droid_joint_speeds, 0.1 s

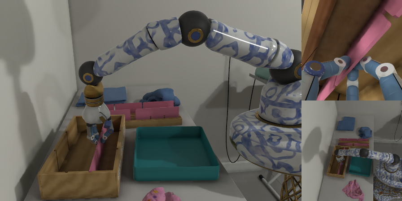R joints -10 63 -22 60 11 59 -6, 666 -52 77, 0 -18 -98, 100 0 0, 0, tips 0 -9 146, 5 5 146, -5 5 145. Torso joints 551. Base. Camera 525 791 504, -4 -95 -32, -100 5 -1

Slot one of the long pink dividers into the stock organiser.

[0.01, 0.00, 0.00, -0.02, 0.00, 0.01, 0.00, 1.00, 0.000, 0.000, 0.000, 0.013, 0.002, 0.003, -0.013, 0.007, 0.003, 0.000, 0.000, 0.000, 0.00]
